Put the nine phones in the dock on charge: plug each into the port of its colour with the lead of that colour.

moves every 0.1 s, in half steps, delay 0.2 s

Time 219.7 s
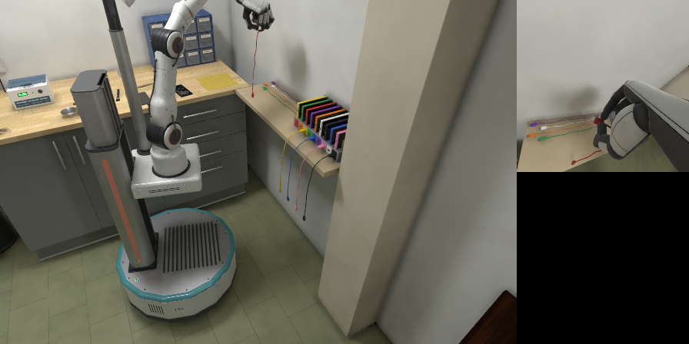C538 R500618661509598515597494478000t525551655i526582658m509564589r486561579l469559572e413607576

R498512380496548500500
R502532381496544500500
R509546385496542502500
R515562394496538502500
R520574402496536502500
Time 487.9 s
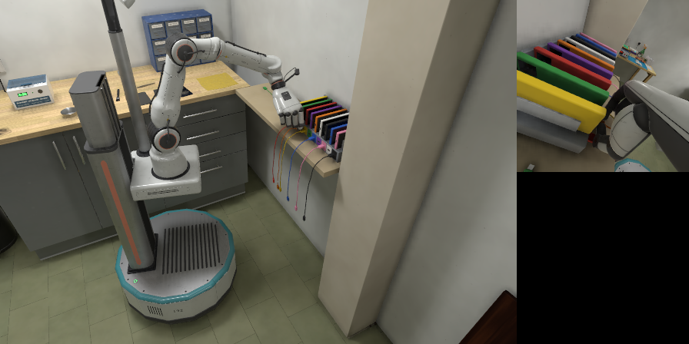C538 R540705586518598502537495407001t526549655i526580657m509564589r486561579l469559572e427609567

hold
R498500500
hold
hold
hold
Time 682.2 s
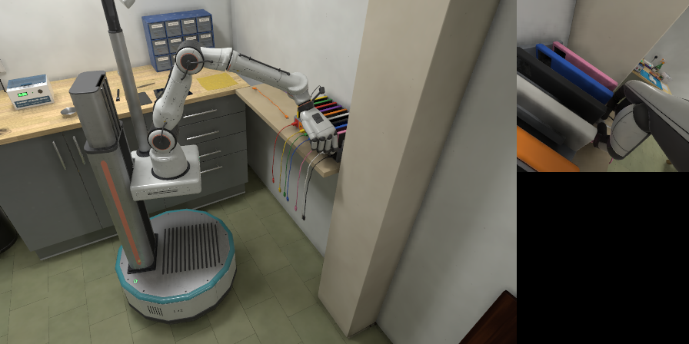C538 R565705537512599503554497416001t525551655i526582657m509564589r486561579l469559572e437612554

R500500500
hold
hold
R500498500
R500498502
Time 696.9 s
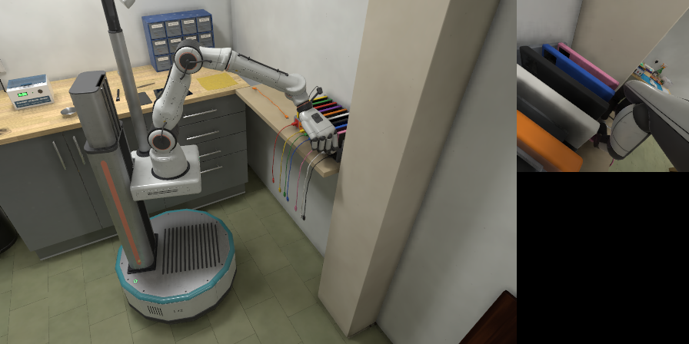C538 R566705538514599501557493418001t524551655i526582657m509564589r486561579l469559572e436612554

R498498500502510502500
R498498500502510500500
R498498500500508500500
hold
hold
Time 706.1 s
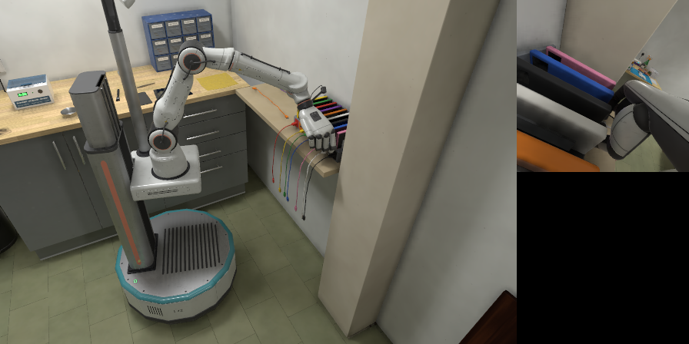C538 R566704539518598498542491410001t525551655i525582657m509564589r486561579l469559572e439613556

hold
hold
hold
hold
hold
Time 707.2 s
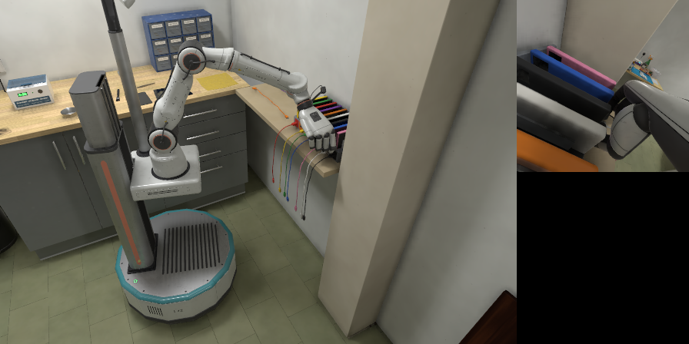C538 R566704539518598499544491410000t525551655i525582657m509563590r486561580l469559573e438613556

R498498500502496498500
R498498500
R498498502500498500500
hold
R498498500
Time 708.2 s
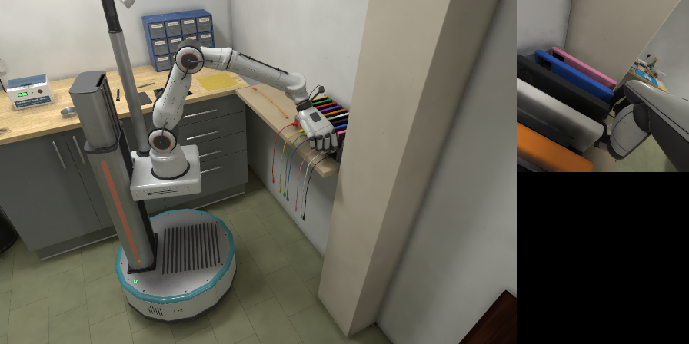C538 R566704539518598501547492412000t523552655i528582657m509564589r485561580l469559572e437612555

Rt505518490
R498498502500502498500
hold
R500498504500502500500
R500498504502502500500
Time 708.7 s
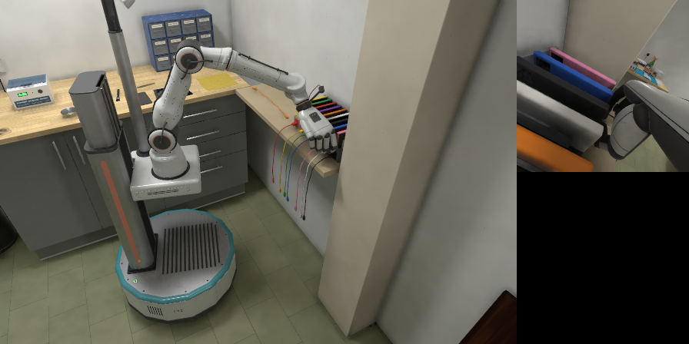C538 R566704539520598501546492412000t523552655i528582657m509564589r485561580l469559572e437612555

hold
hold
Rt506518490
hold
hold
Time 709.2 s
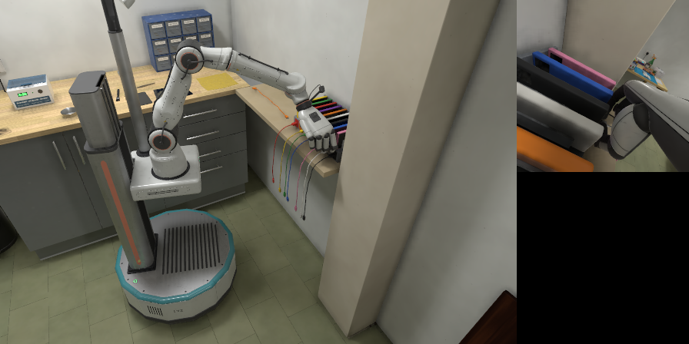C538 R566704539519598502545493411000t523552655i528582657m509564589r485561580l469559572e437612556

hold
R500500500
hold
R500498500
R500498498
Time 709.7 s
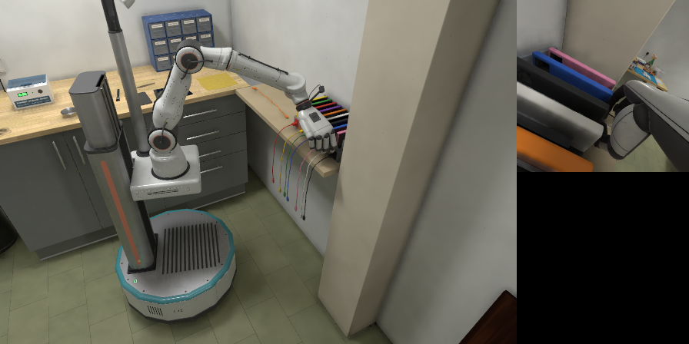C538 R566704539520598502545493411000t524552655i528582657m509564589r485561580l469559572e437612556

hold
hold
R500498496
Rt506519490
hold
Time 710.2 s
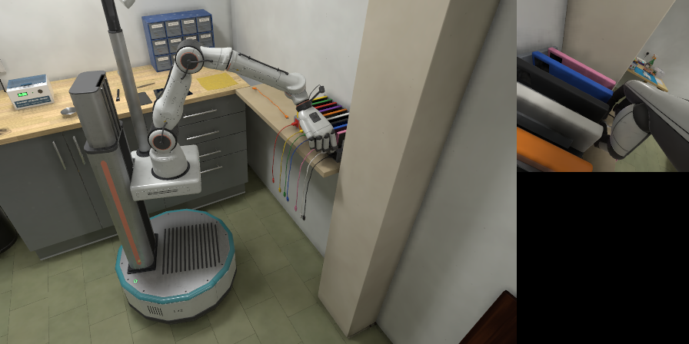C538 R566704539520598502545493411000t524552655i528582657m509564589r485561580l469559572e437612555

R500498498
hold
hold
hold
hold
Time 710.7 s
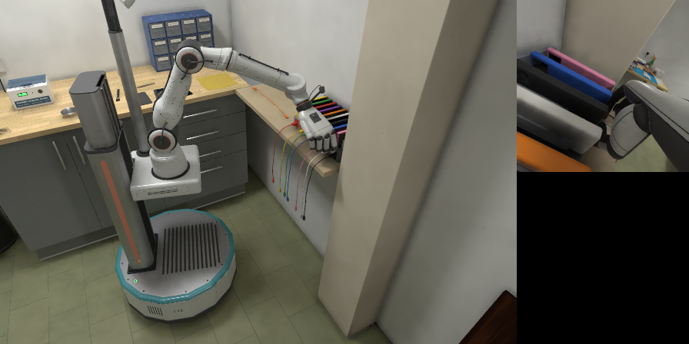C538 R566704539519598502545493411000t525551655i528582657m509564589r485561580l469559572e437612555

R498498498t505516492i501484491
R496498496t505514493i500486492
R494500495500496500500t505513494i500488493
R492500495498490502500t503512494i502489494
R492498497498486504500i502490495
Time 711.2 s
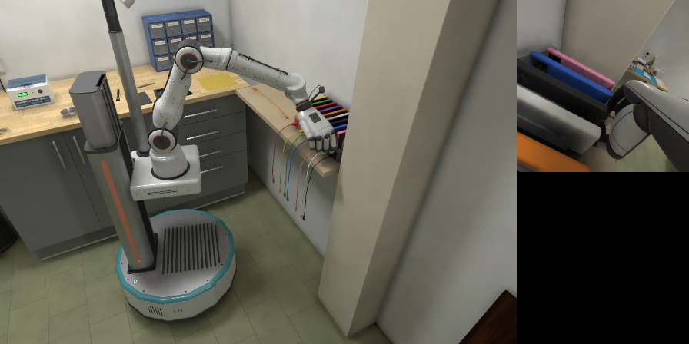C538 R566704538520598502546493411001t528551655i526581657m509564589r485561580l469559572e437612555

R494496497498484504500t500511495i502491495
R496498494498486504500t500510495
R496500496498488502500
hold
R498498500500498500500t499510496i501491496
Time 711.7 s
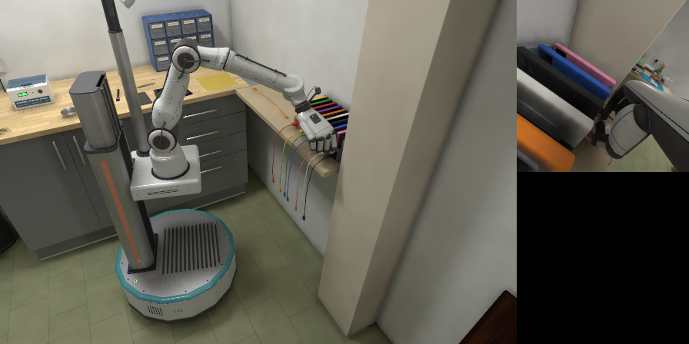C538 R565705537516599502557493418001t529551655i526582657m509564589r485561580l469559572e435611554

hold
R500498500
hold
hold
hold
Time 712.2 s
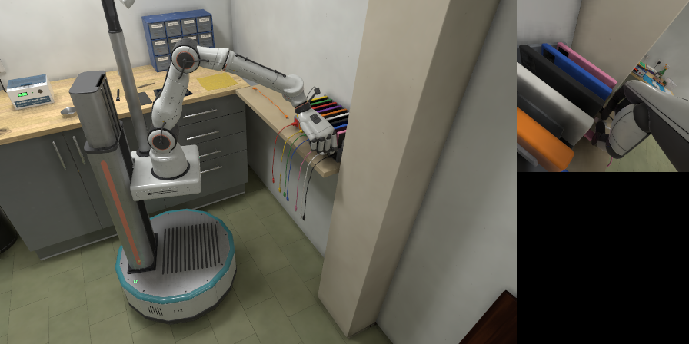C538 R565705537515599502559493419000t528551656i525582657m509564589r485561580l469559572e434611554

hold
hold
hold
R498498500t498509495i502491495
R498498502
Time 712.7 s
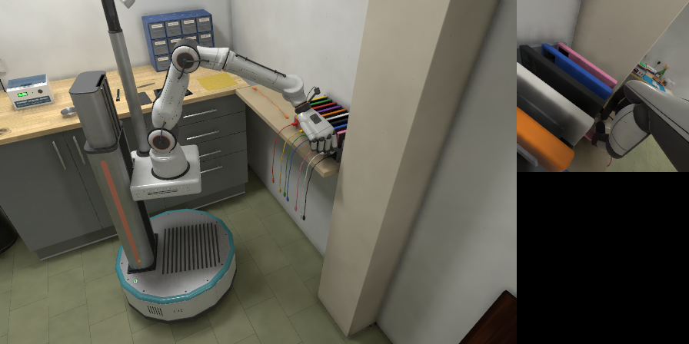C538 R565705537515599503559493419000t528551656i525582657m509564589r485561580l469559572e434611554

hold
R498496502
R498496502
R500498502
hold
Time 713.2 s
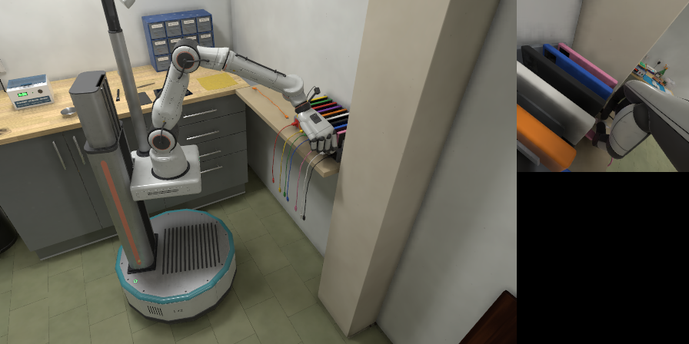C538 R565705538515599503559493419001t527551656i526582657m509564589r485561580l469559572e434611554

R500498500
hold
hold
hold
hold
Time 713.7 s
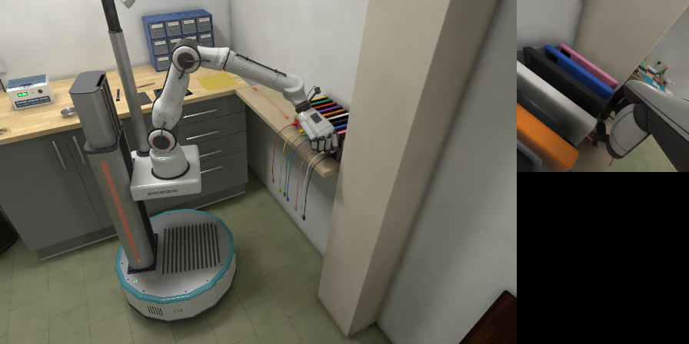C538 R565705538515599502559493419001t527551656i526582657m509564589r485561580l469559572e435611554

hold
hold
R500498500500504500500t498509495
R500498498502506500500
R500498498502508500500
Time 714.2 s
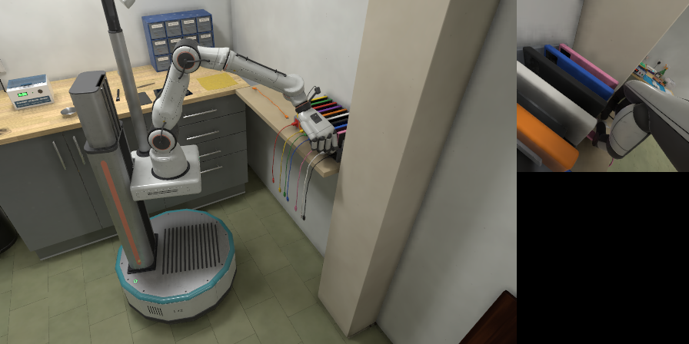C538 R565705538515599502558493419001t527551656i526582657m509564589r485561580l469559572e435611554

R498498498500508500500
R498498500t501509496
hold
hold
hold
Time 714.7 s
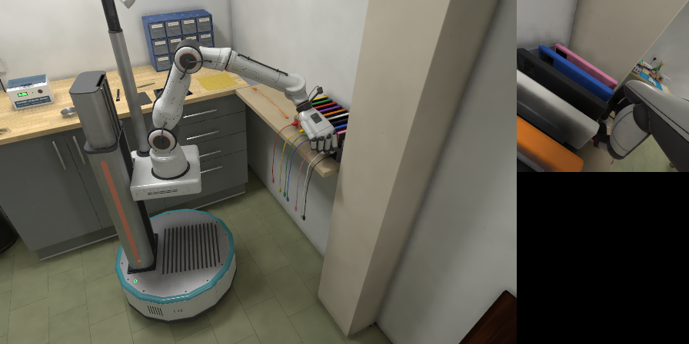C538 R565705538515599502554493416001t524551656i526582657m509564589r485561580l469559572e436611554

hold
R498498498500504500500
R498498498500506500500
R498498500500506500500
R500496500500506500500
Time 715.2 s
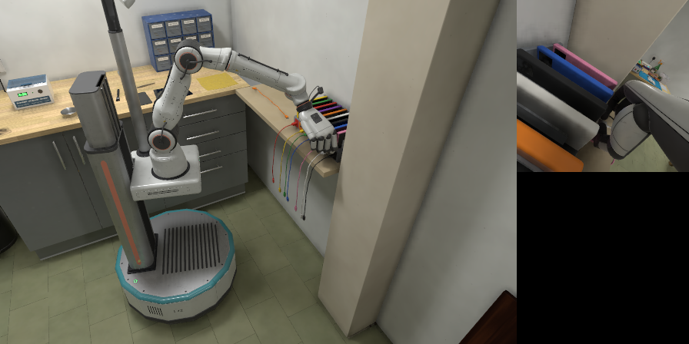C538 R565705538515599502552494415001t524551656i526582657m509564589r485561580l469559572e436612555

hold
R502498502
hold
hold
hold
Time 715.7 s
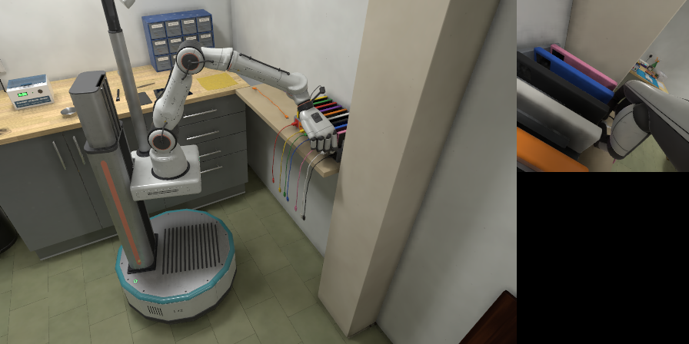C538 R566705538515599501549494413001t524551656i526582657m509564589r485561580l469559572e438612555

hold
hold
hold
R500498500
hold
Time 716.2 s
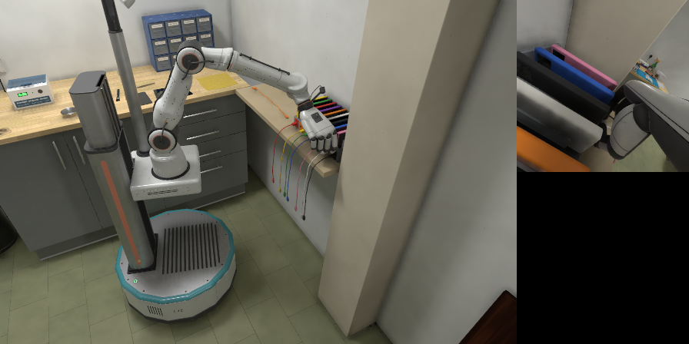C538 R566705538515599501549494413001t524551656i526582657m509564589r485561580l469559572e438612555

hold
R498498500
R500498500
hold
hold
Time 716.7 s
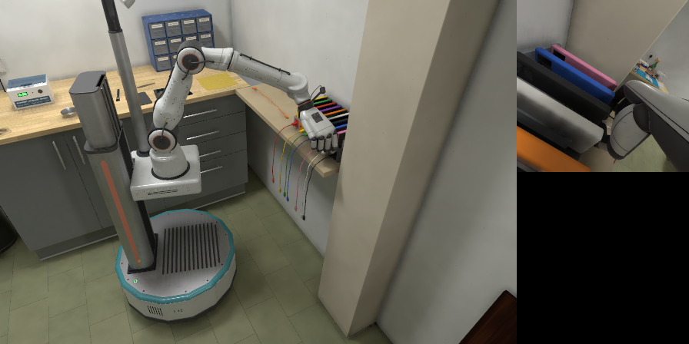C538 R566705538515599501549494413001t524551656i526582657m509564589r485561580l469559572e438612555

hold
R498498500
hold
hold
hold
hold
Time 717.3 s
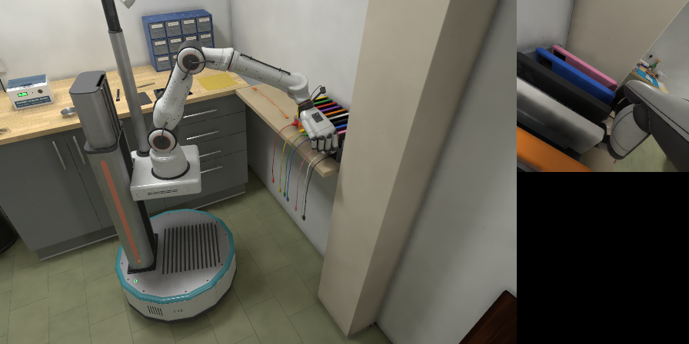C538 R566705538515599501549494413001t524551656i526582657m509564589r485561580l469559572e438612555

Ri501492496
R500498498
hold
R498498498
hold
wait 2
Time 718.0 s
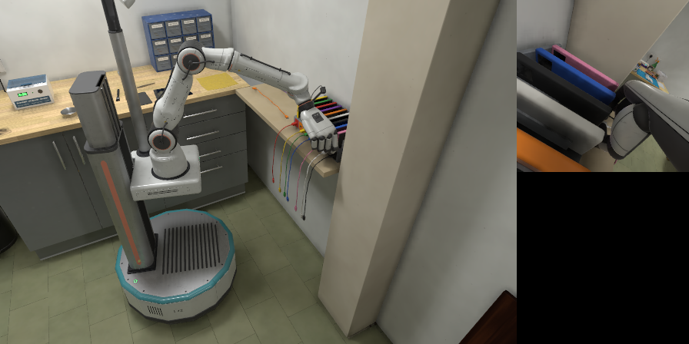C538 R567705538515599501549494413001t524551656i526582657m509564589r485561580l469559572e438613555

hold
hold
R500498500
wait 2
R500498500
hold
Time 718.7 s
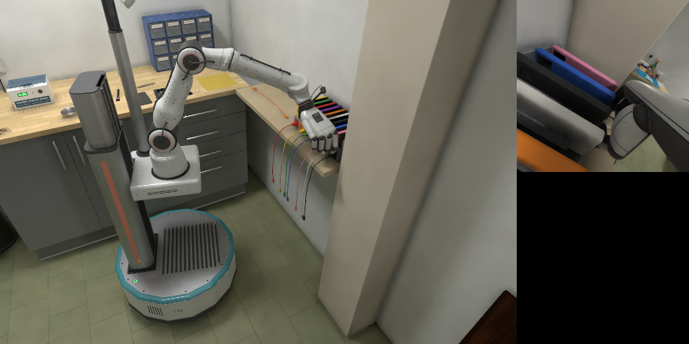C538 R567705538515599501549494413001t524551656i526582657m509564589r485561580l469559572e439613555

hold
hold
hold
hold
R498498502
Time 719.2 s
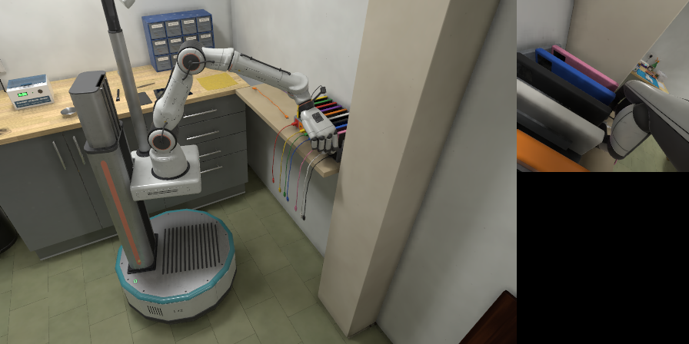C538 R567705538515599501549494413001t524551656i526582657m509564589r485561580l469559572e439613555

hold
R498498502
R498498502
Rt502510495
R498498502
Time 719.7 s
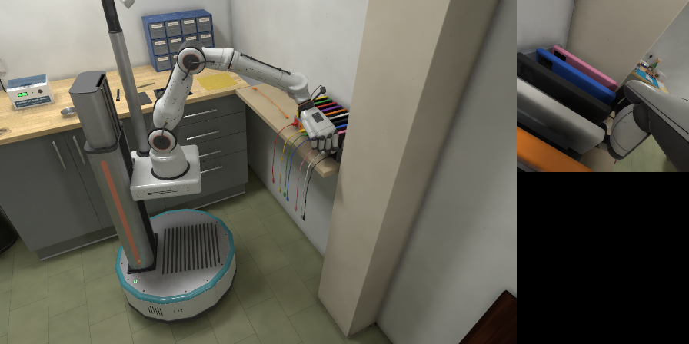C538 R567705539515599501549494413001t524551656i526582657m509564589r485561580l469559572e438613555

hold
hold
hold
hold
R498498502502502500500
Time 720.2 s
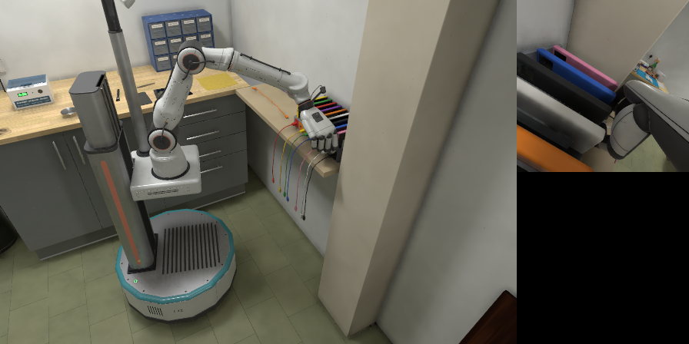C538 R567705539515599501549494413001t524551656i525582657m509564589r485561580l469559572e438613555

R498500502502504498500
R498500502502506498500
R498498502502506498500
R498498502
R498498502500504498500
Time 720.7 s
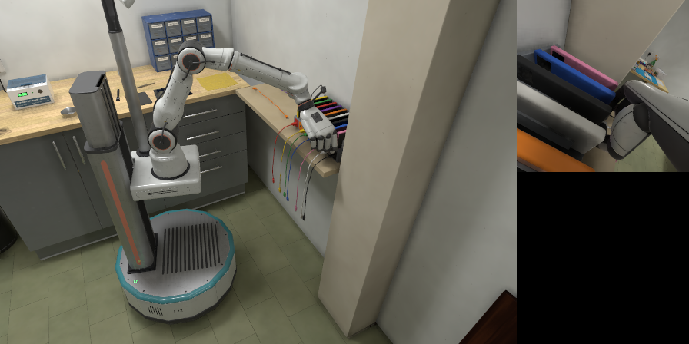C538 R567705539516599502546494412001t524551655i525582657m509564589r485561580l469559572e439613555

hold
hold
hold
hold
R500498500502498500500t502514493i502488494m500499501l500500501
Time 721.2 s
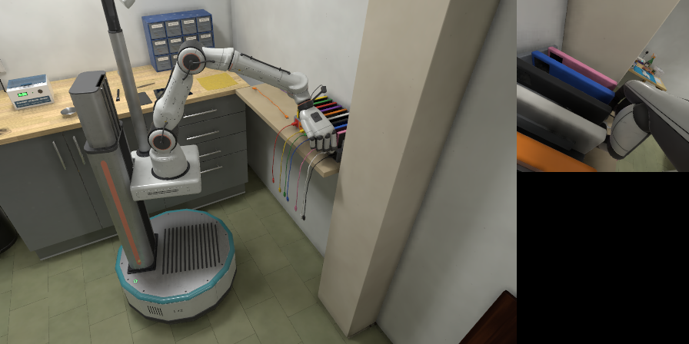C538 R566705539518598502544494411001t524551655i525582657m509564589r485561580l469559572e439613556

Rt503518490i503484491
R500498502500496498500
R500498502500496498500i503483491l501500500
R500498502502496498500m500501499
R500498502502496498500l501500499
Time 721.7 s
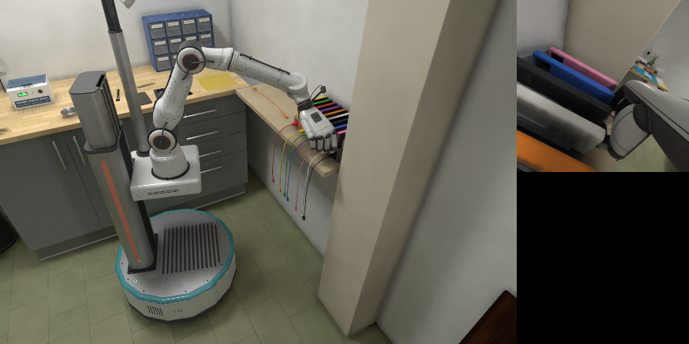C538 R567705539518598503546494411000t524551655i525582657m509563590r485561580l468559573e438612555

R500496502500496498500
R500496502500496500500
hold
hold
R500498502500502498500
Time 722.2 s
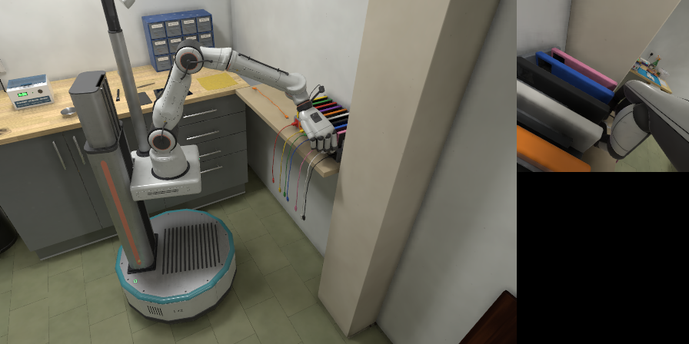C538 R567704539519598504549494413001t524552655i525582658m509564589r485561579l469559572e437612555

R500498504500502496500
R500498504502504496500
R500498504502506496500
R500500502502506496500
R500500502500504496500
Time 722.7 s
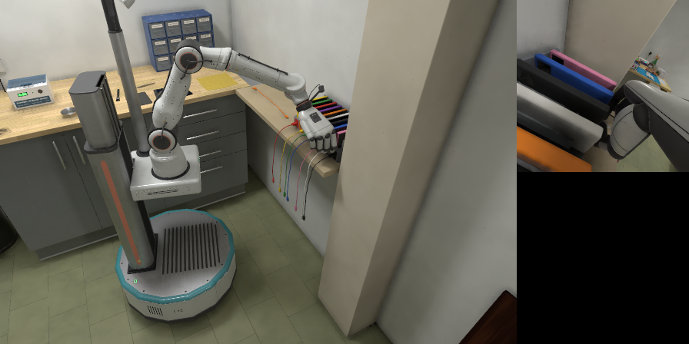C538 R567704540521598504546494412000t524552655i525582658m509564589r485561579l469559572e436612555

hold
hold
hold
hold
R500498500
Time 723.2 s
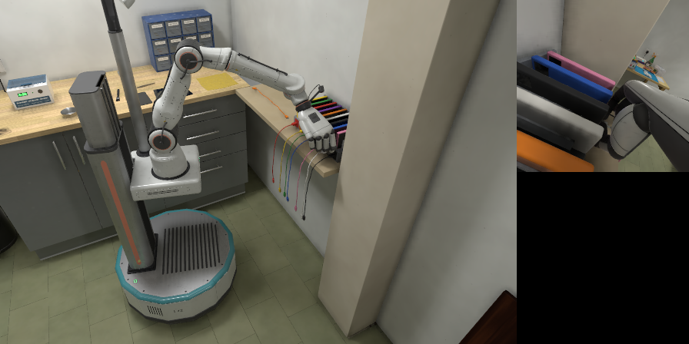C538 R567704540523597504544493410000t524552655i525583658m509564589r485561579l469559572e436612555

hold
R498498498t504517491i504482489
hold
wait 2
R500498500
hold
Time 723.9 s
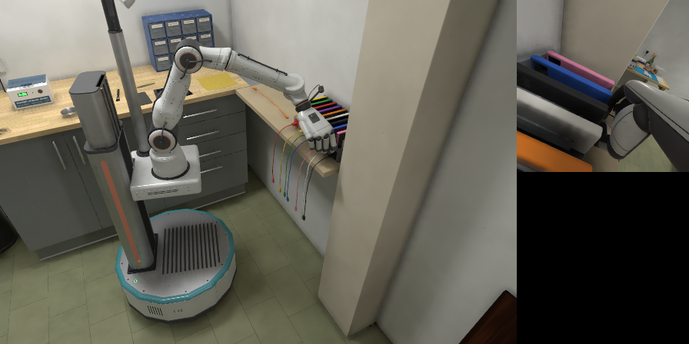C538 R567704539523597504544493410000t524552655i527582658m509564589r485561579l469559572e436611555

hold
hold
hold
hold
R498498502496498498500
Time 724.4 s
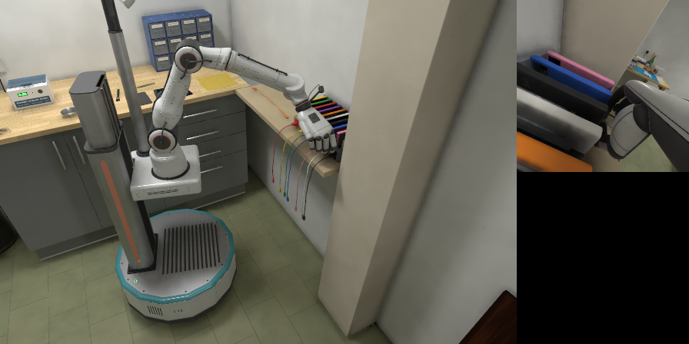C538 R567704539523597504544493410000t524552655i527582658m509564589r485561579l469559572e436611555

R498498502494498497500
R498498502492498495500
R498498502494498495500
R500498502494498497500
R500498502
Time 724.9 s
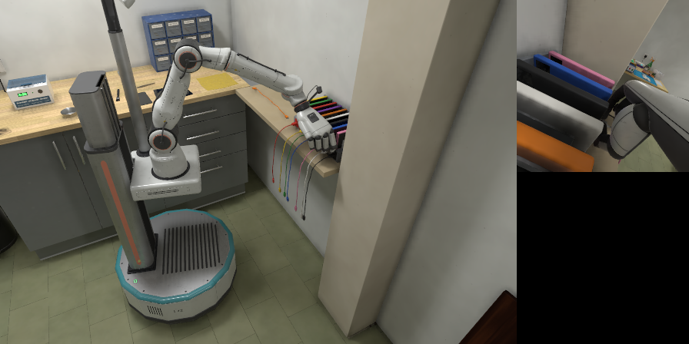C538 R567704539526597499545488412000t525552655i527582658m509564589r485561579l469559572e435611556

Rt503516492
hold
hold
hold
R498498502502504500500
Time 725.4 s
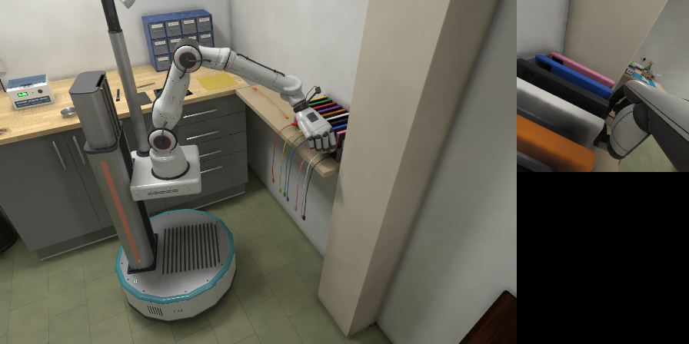C538 R567704539527596498545485412000t525552655i527582658m509564589r485561579l469559572e435611556

R498500502502506498500
R498500500504508498500
R498500500504510498500
R498500500504510498500
R498500502502508498500
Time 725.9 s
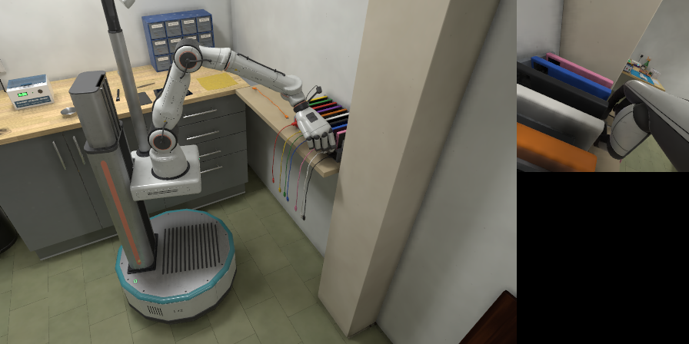C538 R567704540528596499540487409000t525552655i527582658m509564589r485561579l469559572e435611556

R498500500502506500500
hold
R500500500
hold
Rt503516493i502481488
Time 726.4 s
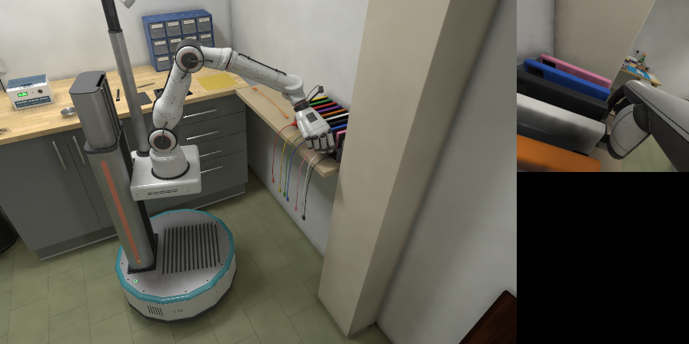C538 R566704540528596499535488407000t525552655i527582658m509564589r485561579l469559572e436612557

hold
R498500498
R500500498
hold
R500502498
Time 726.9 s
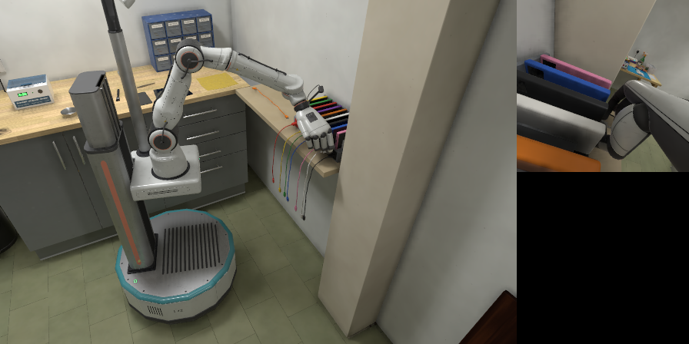C538 R567704540528596499536488407001t524551656i526581657m509564589r485561579l469559572e437612557

R500502496t504518491i504483490
hold
hold
hold
hold
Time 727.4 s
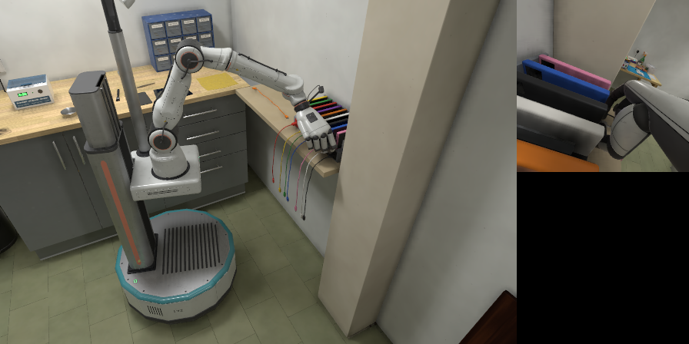C538 R567704539528596499535488407000t524551656i531580656m509564589r485561579l469559572e437612556

R500500500
Rt505519490
hold
hold
hold
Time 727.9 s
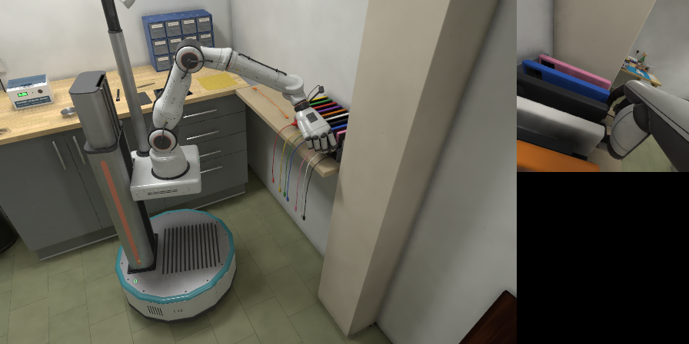C538 R567704539528596499535488407000t524551656i531579656m509564589r485561579l469559572e437612556

hold
hold
R500500500500498500500
R502500500502496502500t506516491i497487492
R502500500506494503500t506515492i497488493
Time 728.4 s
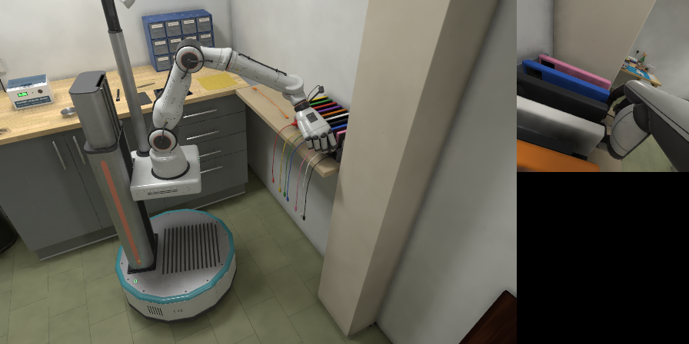C538 R567704539528596499536488407000t524551656i531580656m509564589r485561579l469559572e437612556

R502500500506492505500t506514493i498489494
R500500498504492506500t503514493i501491496
R500498498504494504500t501513493i501492496
Ri501493497
R498498500t501512494
